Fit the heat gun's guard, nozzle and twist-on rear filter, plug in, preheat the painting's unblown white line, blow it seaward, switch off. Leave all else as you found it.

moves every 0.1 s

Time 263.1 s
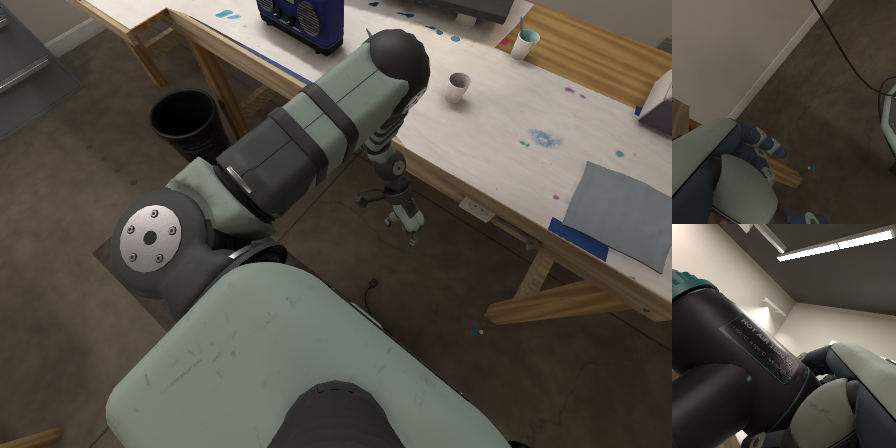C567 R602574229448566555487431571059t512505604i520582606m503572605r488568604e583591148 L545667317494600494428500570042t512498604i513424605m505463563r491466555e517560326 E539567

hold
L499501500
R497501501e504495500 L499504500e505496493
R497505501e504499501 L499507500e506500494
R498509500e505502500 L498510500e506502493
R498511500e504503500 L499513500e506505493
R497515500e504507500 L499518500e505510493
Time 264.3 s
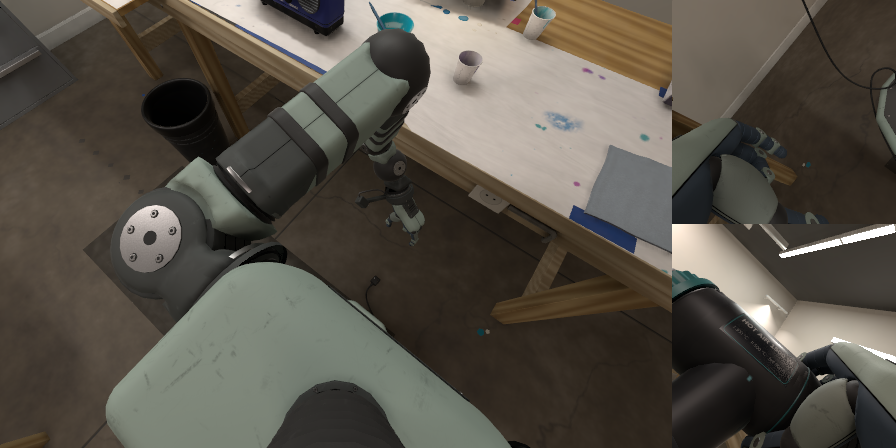C567 R602574229449566555487431571059t512505604i519582606m503572605r488568604e583590148 L545667317494600494428500570042t512498604i513424605m505463563r491466555e517560326 E539567

R497527500e502516499 L499529500e505521494
R497523501e504515500 L499525500e505517493
R498522501e504515500 L499524500e505516493
R498522500e504515500 L499523500e505516493
R498521500e504516500 L499523500e505516493
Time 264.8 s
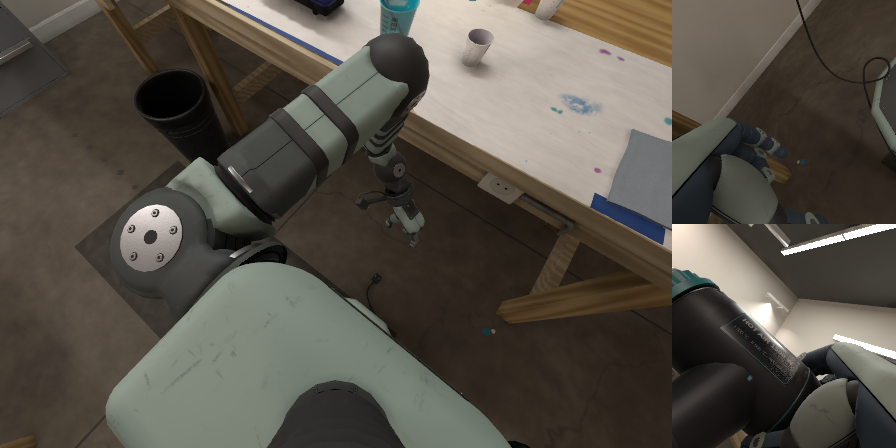C567 R602576228448566555487431571059t513505604i519582606m503572605r488568604e583590148 L545668316494600494428500570042t512498604i513424605m505463563r491466555e517561326 E539567

R498522500e503516500 L499525500e505517494
R498523501e503516500 L499526500e505518494
R497522501e503516500 L499525501e505517494
R497521501e504516500 L499523501e505515493
R498522500e503516500 L499524500e505516494
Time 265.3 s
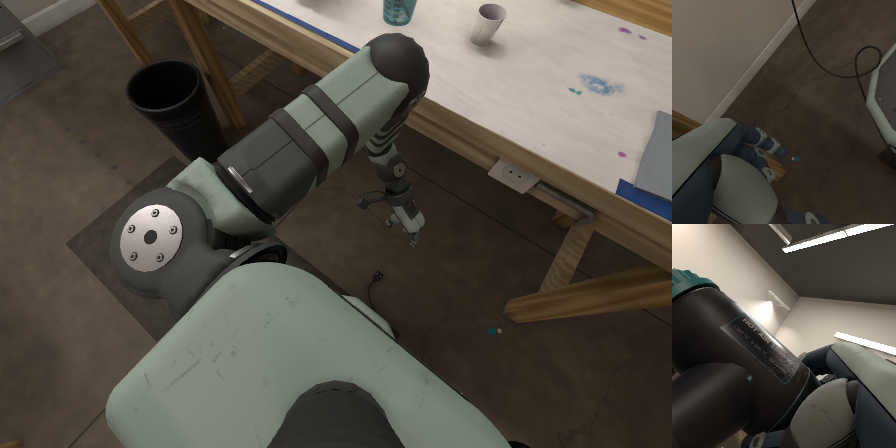C567 R602575228448566555487431571059t513505604i519582606m503572605r488568604e583590148 L546668317494600494428500570042t512498604i513424605m505463563r491466555e517561325 E539567

R498523500e503517500 L499525500e504518494
R498523500e503516500 L499525500e504517494
R498522500e503517500 L499524500e505516494
R498522500e503516500 L499524500e505516494
R498522501e503516500 L499524500e505517494
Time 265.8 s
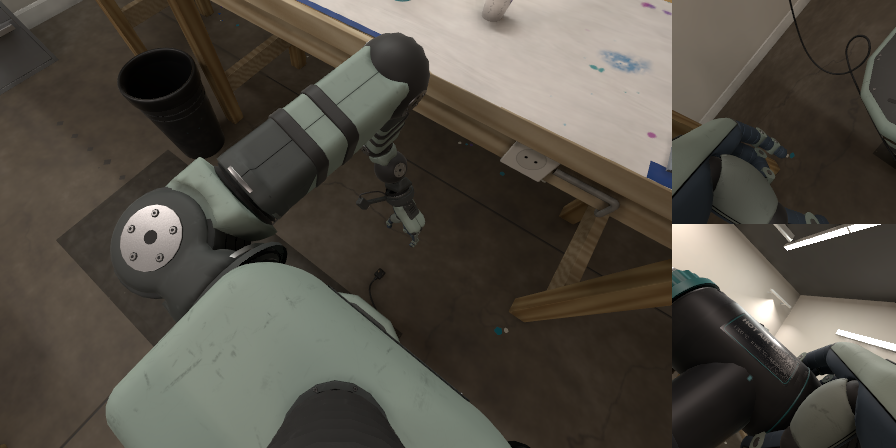C567 R602575228448566555487431571059t513505604i519582606m503572605r488568604e583590148 L546668316494600494428500570042t512498604i513424605m505463563r491466555e518561325 E539567

R498523501e503517500 L499525500e504518494
R498523500e503518500 L499525500e504518494
R498522500e503518500 L499525500e504517494
R498522500e503517500 L499524500e504517494
R498522501e503517500 L499524500e504517494
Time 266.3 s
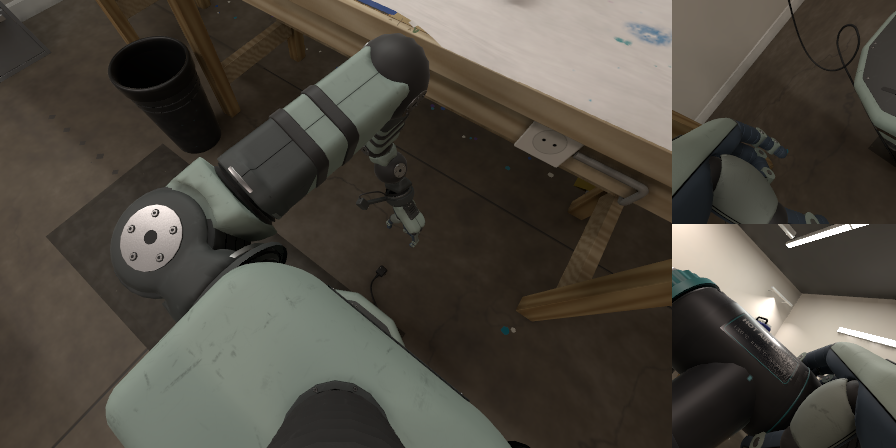C567 R602575228448566555487431571059t513505604i519582606m503572605r488568604e583590148 L546668316494600494428500570042t512498604i513424605m505463563r491466555e518561325 E539567

R498522501e503517500 L499525500e504517494
R498522500e503518500 L499525500e504517494
R498522500e503518500 L500524500e504517494
R498522500e503517500 L500523500e504516494
R498523500e503518500 L499525500e504518495
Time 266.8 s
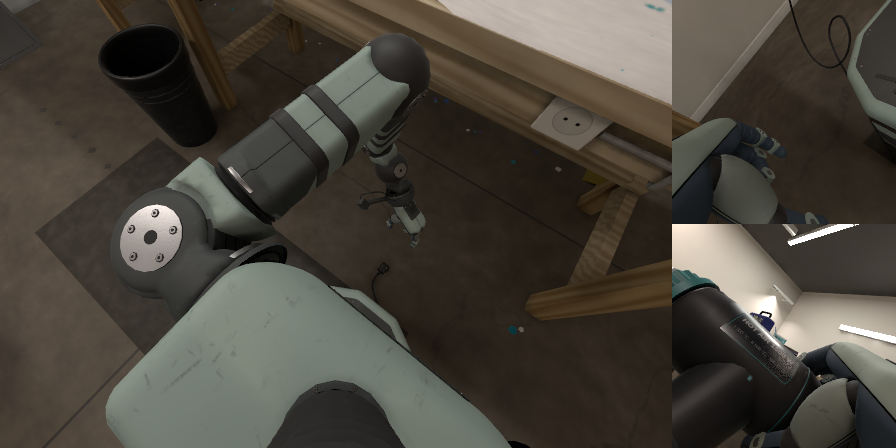C567 R602575228448566555487431571059t513505604i519582606m503572605r488568604e584590148 L546668316494600494428500570042t512498604i513424605m505463563r491466555e518561325 E539567

R499523500e503518500 L499525500e504518495
R499523500e503518500 L499526500e504518495
R498522501e503518500 L500525500e504517495
R498521501e503518500 L500524500e504516495
R498520500e503518500 L500522501e504514494
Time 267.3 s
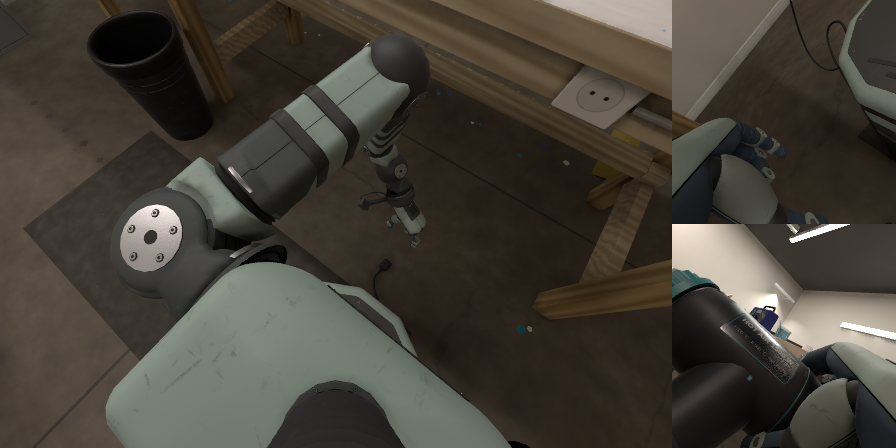C567 R603575228448566555487431571059t513505604i519582606m503572605r488568604e584590148 L546668316494600494428500570042t512498604i513424605m505463563r491466555e518561325 E539567

R498517500e504517501 L499519501e504512494
R498513500e504514501 L499515500e504508494
R499509500e503507501 L499512500
R499507500e502502501 L500509500
L499506500
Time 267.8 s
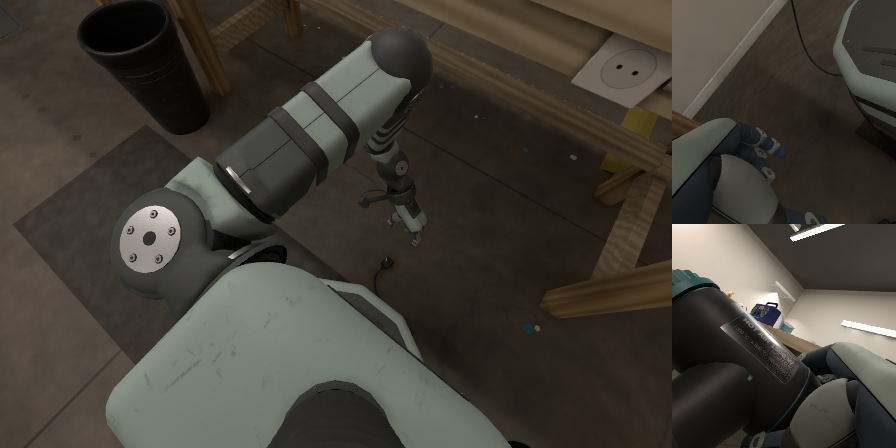C567 R603573228448566555487431571059t513505604i519582606m503572605r488568604e585589148 L546666316494600494428500570042t512498604i513424605m505463563r491466555e519559324 E539567

R498501500
hold
hold
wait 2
R498500501 L500502500
R498503501e502500500 L500505500e504497495
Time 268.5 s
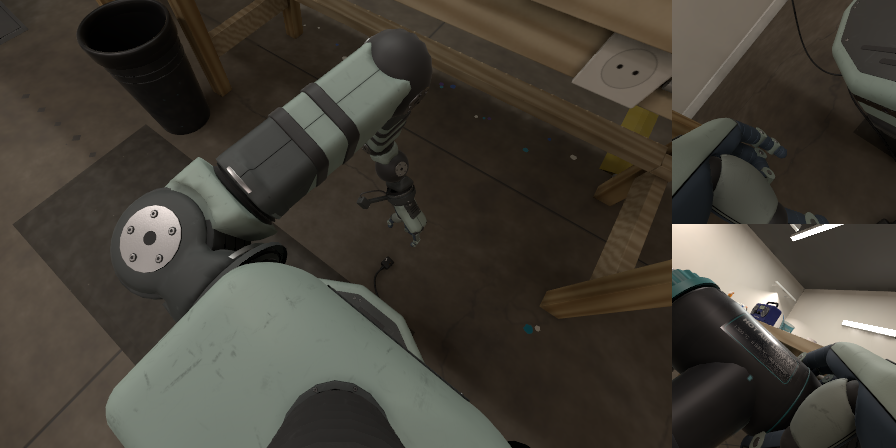C567 R603574228448566555487431571059t513505604i519582606m503572605r488568604e585589148 L546667316494600494428500570042t512498604i513424605m505463563r491466555e519560325 E539567

R498508500e502505500 L500510500e503502495
R499513500e502510500 L499515500e504507495
R499517500e503514501 L500519500e504512495
R499522500e503519501 L500524500e504517495
R499525500e501520500 L500528500e503520496
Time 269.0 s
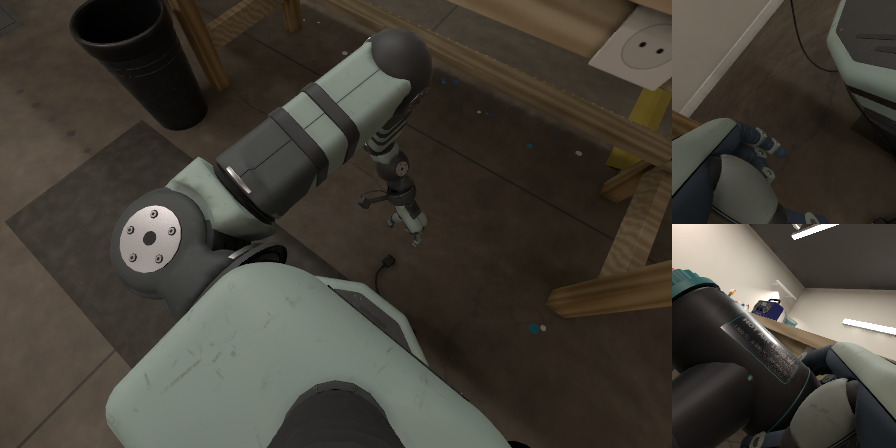C567 R603574228448566555487431571059t513505604i519582606m503572605r488568604e585589148 L546667316494600494428500570042t512498604i513424605m505463563r491466555e519560324 E539567

R498529500e499520499 L499531500e503523496
R498528500e500520499 L499530500e503522496
R499525501e501520500 L499528500e503520496
R499522501e502519500 L500524500e503517495
R498522500e502519500 L500524500e503516495
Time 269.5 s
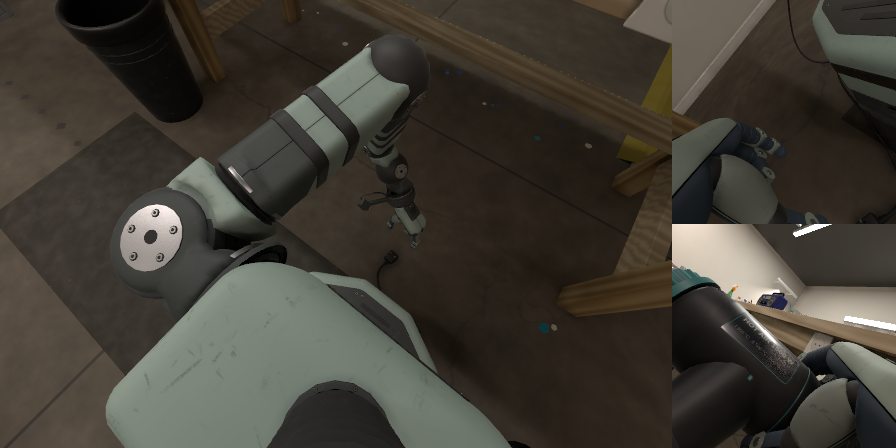C567 R603575228448566555487431571059t513505604i519582606m503572605r488568604e584589147 L546669316494600494428500570042t512498604i513424605m505463563r491466555e519562325 E539567

R498522500500500500500e502520500 L500524500e503516495
R499521500e502519500 L500523500e503516495
R499522500e503519500 L500524500e503517495
R499524500e502519500 L500526500e503518496
R499522500e503519501 L499524500e503516496
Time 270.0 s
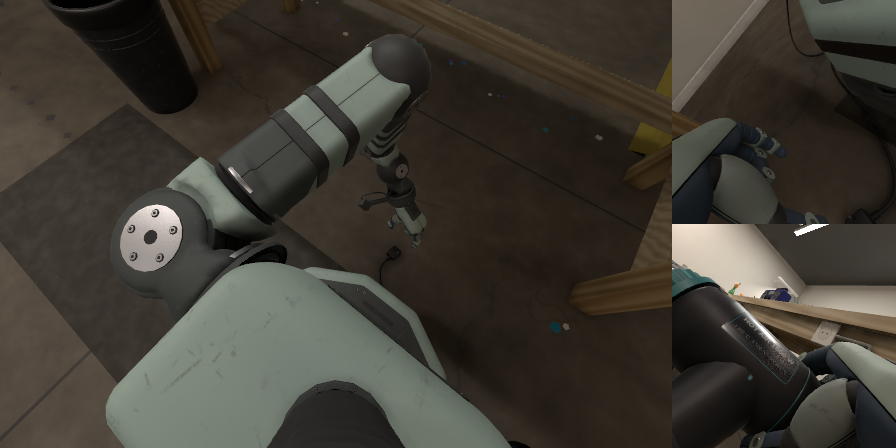C567 R603575228448565555487430570059t513505604i519582606m503572605r488568604e584589147 L547669316494600494428500570042t512498604i513424605m505463563r491466555e519561324 E539567

R499520500e503518501 L499522501e503515496
R499519500e502517500 L500522501e503514496
R499521500e502518500 L500524500e503516496
R499521500e502518500 L500522500e503515496
R499521500e502519500 L500523500e503515496
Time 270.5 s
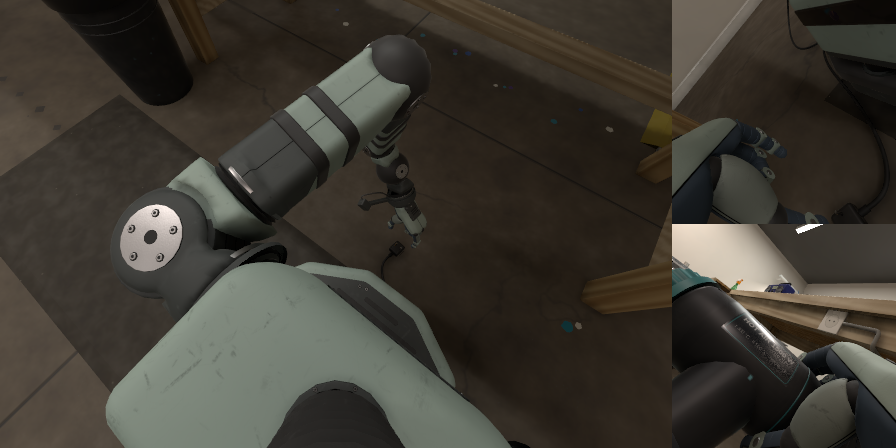C567 R603575228448565555487430571060t513505604i519582606m503572605r488568604e585589147 L547668316494600494428500570042t512498604i513424605m505463563r491466555e519561324 E539567

R499522500e502520500 L500525500e503517496
R499522500e502520501 L500524500e503517496
R499520500e502519501 L500522500e502514496
R499517500e503519501 L500519500e502511495
R499512500e504515501 L500515500e502507495
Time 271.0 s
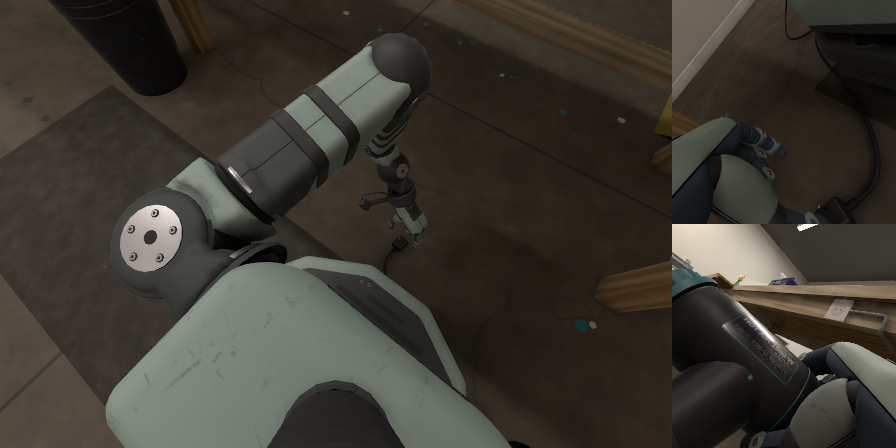C567 R604575228448565555487430571060t513505604i519582606m503572605r488568604e585589147 L547668316494600494428500570042t512498604i513424605m505463563r491466555e520561324 E539567

R499507500e503509501 L500509500e504502496
L500504500
hold
hold
hold
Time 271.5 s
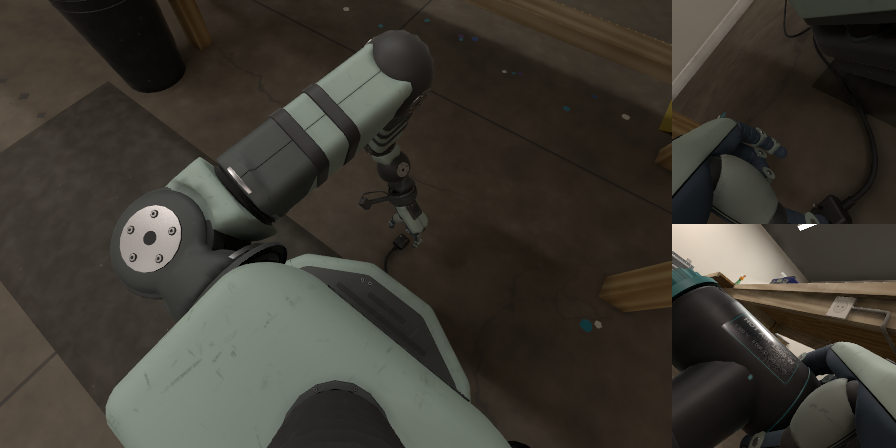C567 R604574228448566555487430571060t513505604i519582606m503572605r488568604e586589147 L547667316494600494428500570042t512498604i513424605m505463563r491466555e520560324 E539567

L501504502
L508514509499502501500
L515526515498504502500
L517528517497504502500
L514522514498503501500
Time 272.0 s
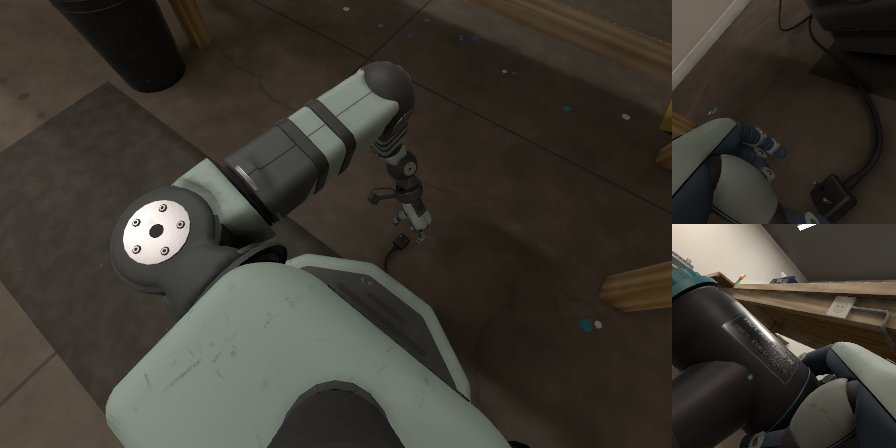C567 R604574228448566555487430571060t513505604i519582606m503572605r488568604e586589147 L552676321490599491432500573042t512498604i513424605m505463563r491466555e518571327 E539567

L508512508499502500500
L503505502
hold
hold
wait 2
L501501501
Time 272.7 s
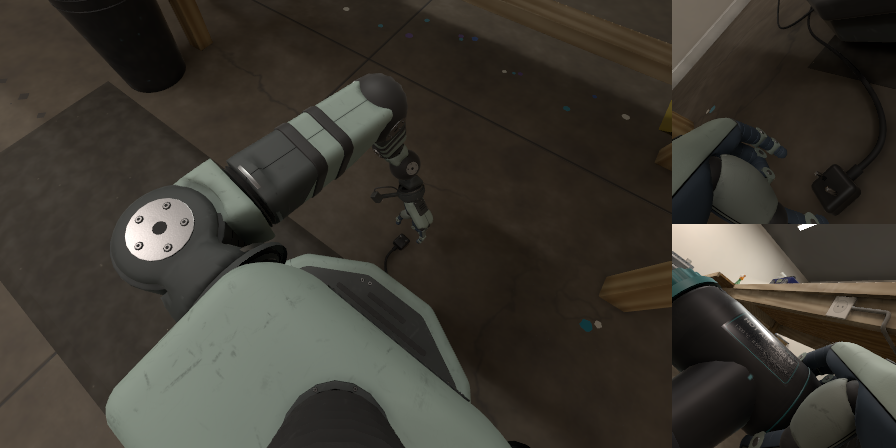C567 R604574228448566555487430571060t513505604i519582606m503572605r488568604e586589147 L553678322490599491433500574042t512498604i513424605m505463563r491466555e517576328 E539567

hold
hold
hold
L498520498500499500500
L496537496
L495540495
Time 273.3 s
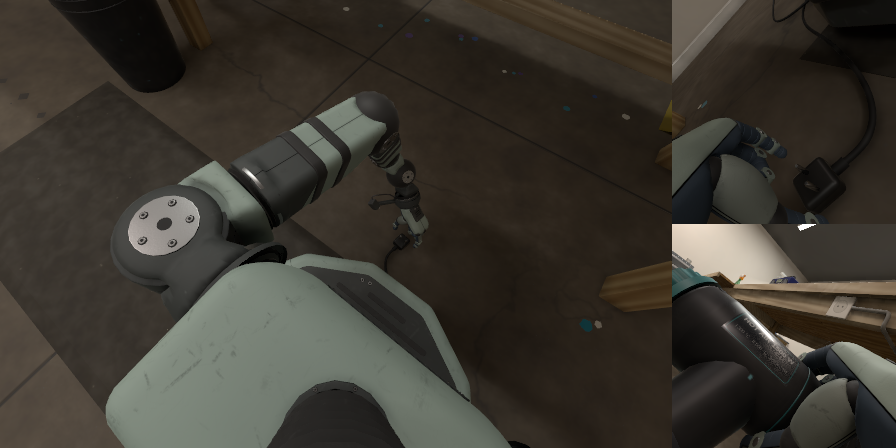C567 R604574228448566555487430571060t513505604i519582606m503572605r488568604e586589147 L552687321490599490432500574042t512498604i513424605m505463563r491466555e515584327 E539567

L498528498
L499516499500499500500
L500507500
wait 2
Lt500496500i500502500
Lt500493500i500505500
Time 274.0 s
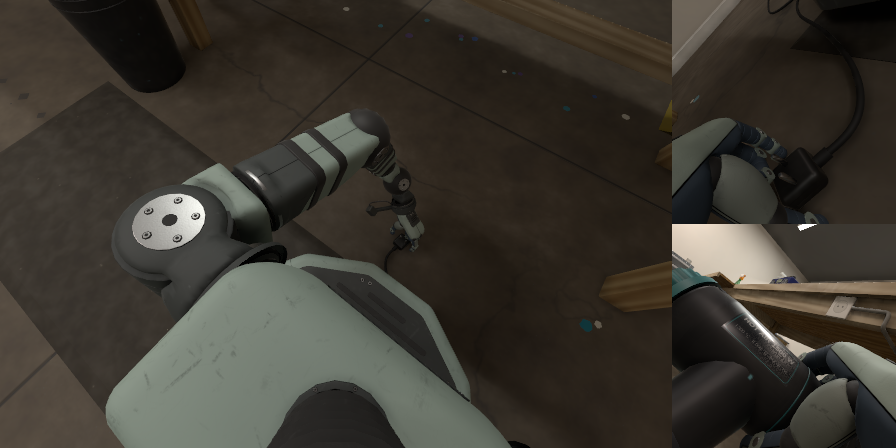C567 R604574228448566555487430571060t513505604i519582606m503572605r488568604e586589147 L552693321490599490432500573040t512497604i513425605m505463563r491466555e513591327 E539567

Li500505500
Lt500495500i500505500
Lt500496500i500505500
Lt500496500i500505500
Lt500496500i500505500
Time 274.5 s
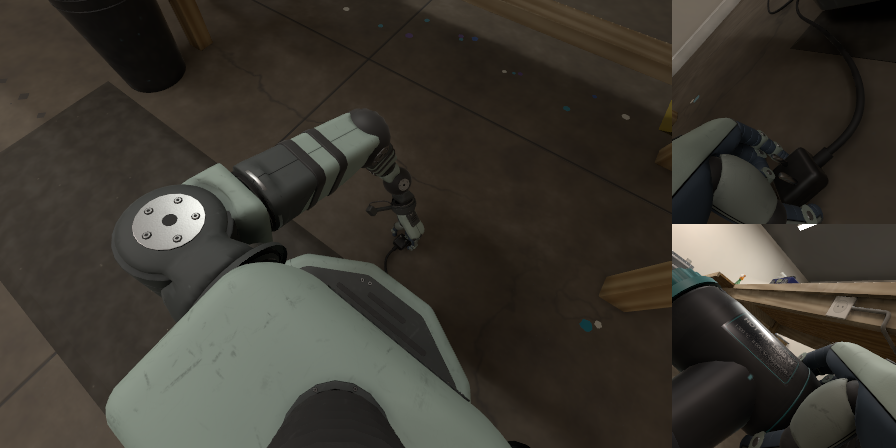C567 R604574228448566555487430571060t513505604i519582606m503572605r488568604e586589147 L552693321490599490432500573028t512489604i513433605m505463563r491466555e513591327 E539567

Lt500496500i500505500
Lt500496500i500505500
Lt500496500i500505500
Lt500496500i500505500
Li499500500
Li500503499m500500499
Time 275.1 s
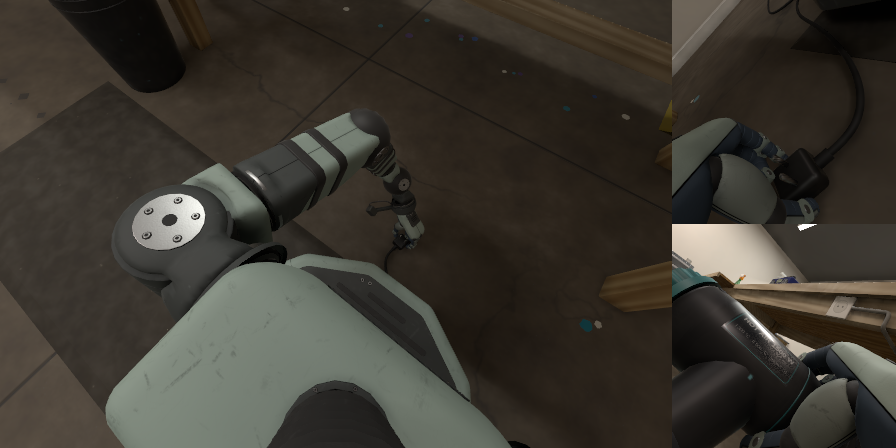C567 R604574228448566555487430571060t513505604i519582606m503572605r488568604e586589147 L552693321490599490432500573021t512484604i513438605m505463563r491466555e513591327 E539567

Lt501494499i501507498m500500497r500500498
Li501508499
Lt501494499m500500497r500500498
Lm500500497r500500498
Lr500500498
Lm500500497r500500498
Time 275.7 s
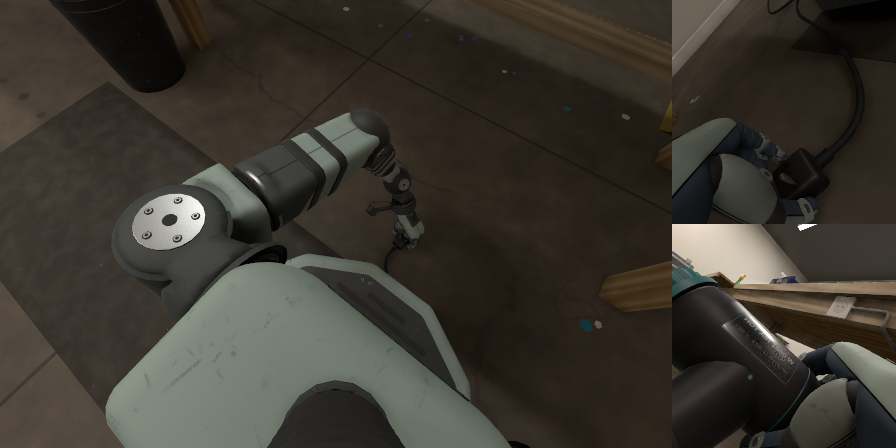C567 R604574228448566555487430571060t513505604i519582606m503572605r488568604e586589147 L552693321490599490432500573020t513484604i513439605m505463557r491466551e513591327 E539567

hold
Lm500500497r500500498
L500498500
L499481498
L496463494m500499499r500499498
L489457485
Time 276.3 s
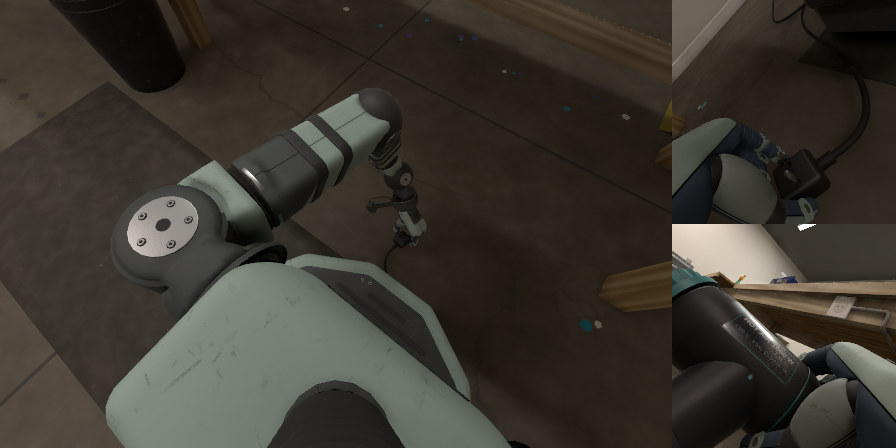C567 R604574228448566555487430571060t513505604i519582606m503572605r488568604e586589147 L551682319490599491432500573020t513484604i513440605m505463554r491465549e516582327 E539567

L481461476
L476466471e510446488
L476469471e501450493
L484480480499501500500e497465497
hold
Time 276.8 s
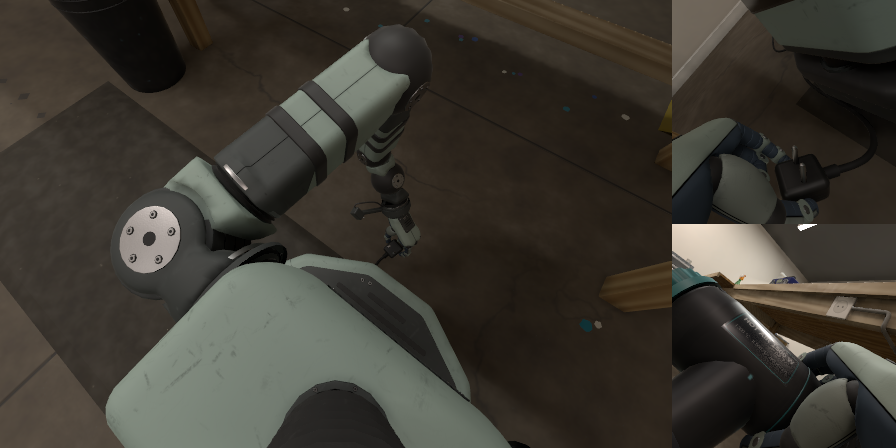C567 R604574228448565555487430571060t513505604i519582606m503572605r488568604e586589147 L541667308491599491432500573021t512484604i513440605m505462554r491465548e519559324 E539567

L499501499
L500501499
hold
R499497500 L500499499
R499494500e501492500 L500496500e502488496
R499490500e501487500 L500492500e502485496
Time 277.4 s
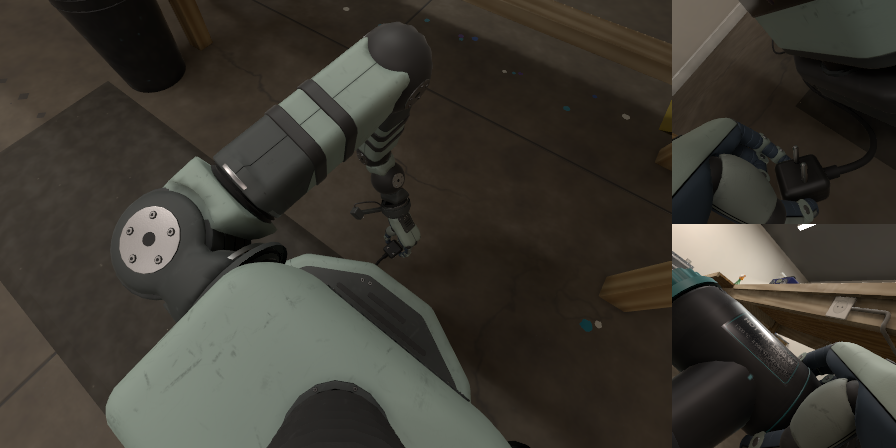C567 R604573228448565555487430571060t513505604i519582606m503572605r488568604e586589147 L541667307490599490432500573021t512484604i513440605m505462554r491465548e519558324 E539567

R499487500e501484500 L500489500e502481497
R499485500e501482500 L500487500e502479497
R499481500e502479500 L500483500e502475497
R499478500e502477501 L500480500e502472496
R499474500e503476501 L500477500e502469495
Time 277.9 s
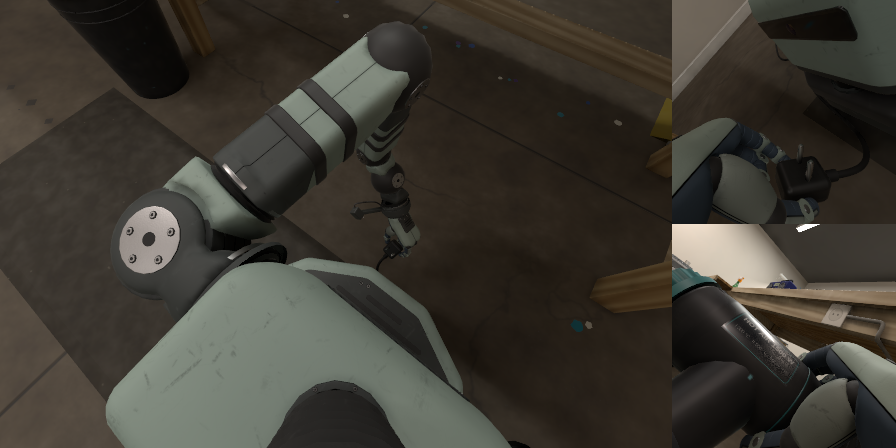C567 R604573228448565555487430571060t513505604i519582606m503572605r488568604e586589148 L541667307490599490432500573021t512484604i513440605m505462554r491465548e519558324 E539567

R499476500e503477501 L500478501e502470495
R499477500e503478501 L500479501e502472496
R499480500e502478501 L500482500e502474496
R498480500e501477500 L500482500e502474496
R498480500e501477500 L499482500e502474496
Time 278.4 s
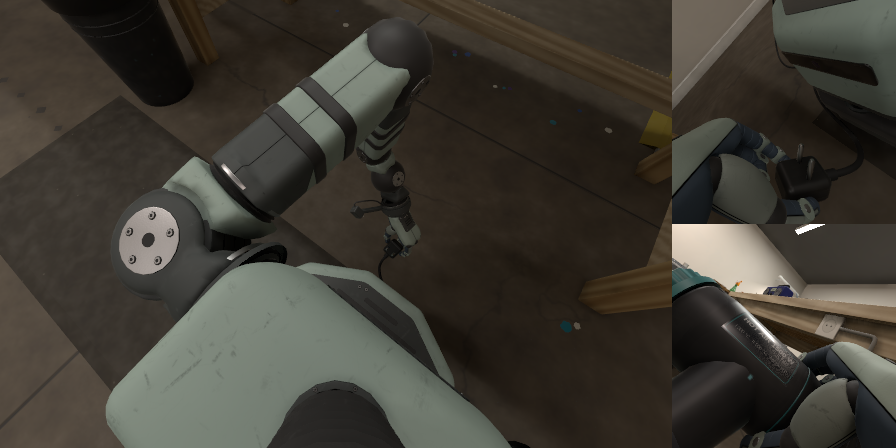C567 R603572228448565555487430571060t513505604i519582606m503572605r488568604e586589148 L541666307490599490432500573021t513484604i513440605m505462554r491465548e519557324 E539567

R499480500e502477500 L499482500e502474496
R499481500e502478500 L500483500e502475496
R499481500e502478500 L500483500e503475495
R498480500e502477501 L500481501e503474495
R499478500e502475501 L500480500e503472495
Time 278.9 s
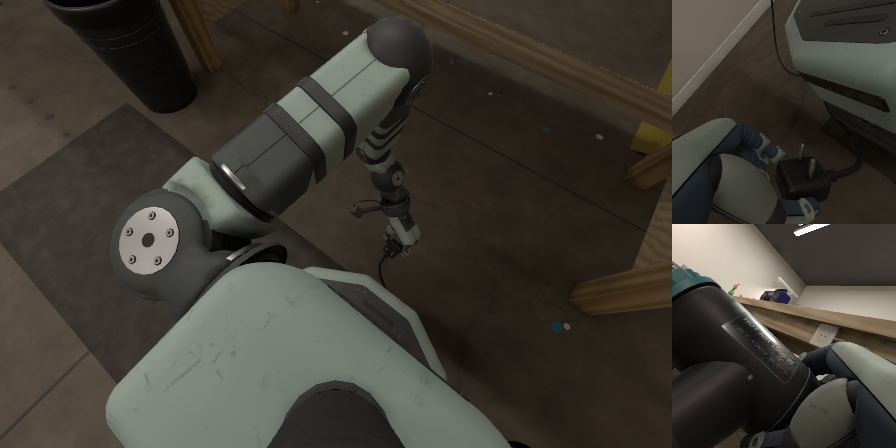C567 R603572228448565555487430571060t513505604i519582606m503572605r488568604e586589148 L541666307490599490432501573021t513484604i513440605m505462554r491465548e518557324 E539567

R499478500e502474500 L500480500e502472496
R499478500e502475500 L499481500e502473496
R498481500e502477500 L499483500e502475496
R498480500e502476500 L500482500e503474495
R499479501e502475500 L500481500e503473495
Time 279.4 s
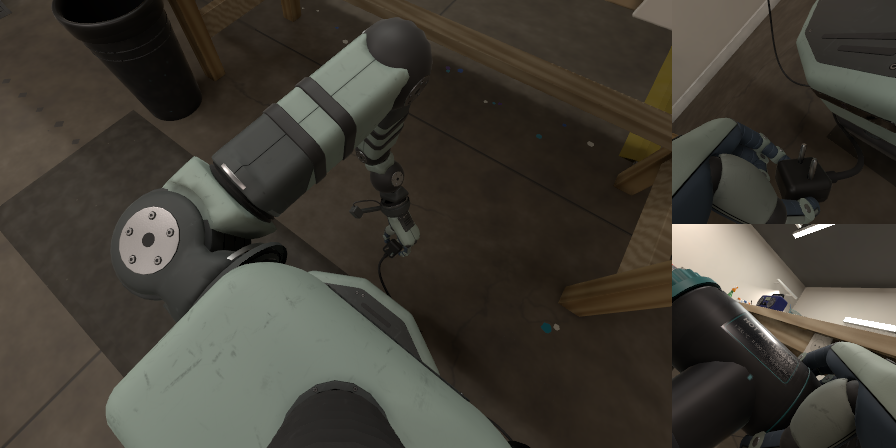C567 R603572228448565555487430571060t513505604i519582606m503572605r488568604e585589148 L541666307490599490432500573021t513484604i513440605m505462554r491465548e518557325 E539567

R499478501e503475500 L500480500e503472495
R498478500e503476500 L499480500t499493499e503472495
R498480500e502476500 L499482500e503474495
R498480500e502476500 L500482500e503474495
R499479500e503475500 L500481501e503473495
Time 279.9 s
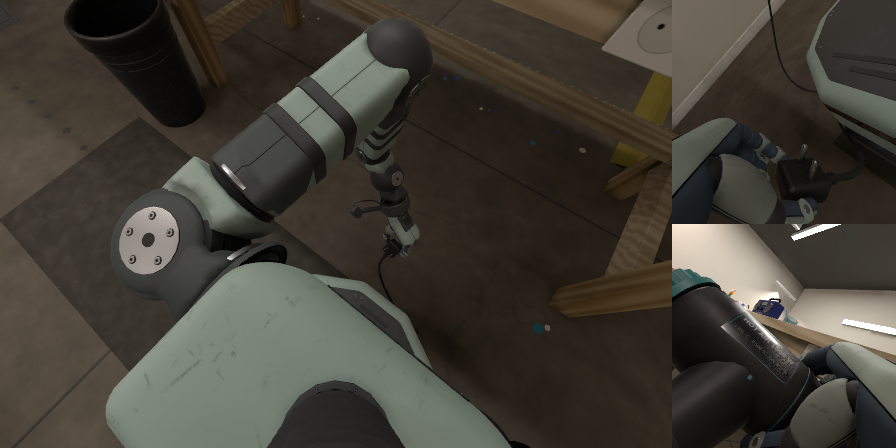C567 R603572228448565555487430570059t513505604i519582606m503572605r488568604e585589148 L540666307490599490432500573021t512484604i513440605m505462554r491465548e518557325 E539567

R499480500e502475500 L500481501e503473495
R498480500e502475500 L499481500e503474495
R498480500e502475500 L499481500e503473495
R498478500e503474500 L499481500e503473495
R499478500e503474500 L500481500e503473495
